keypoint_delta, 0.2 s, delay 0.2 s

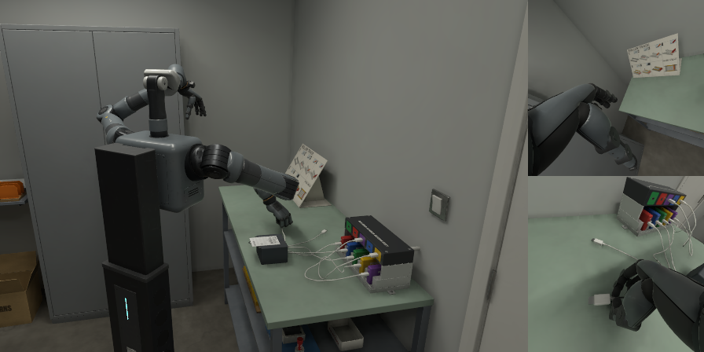R 102 780 1697, 10 94 33, 71 16 -68, 0, tips 17 37 107, 24 52 108, 6 44 70, -13 41 63. L -328 283 1859, 0 100 0, -47 0 -88, 96, tips 17 13 122, 29 -106 123, 6 -107 125, -18 -107 121. Base. Camera 1668, 0 30 95, 100 -1 0

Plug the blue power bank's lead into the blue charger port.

R500482500501500499501500499t501503498i500497498m500500498r500500499 L500500500 B500500500
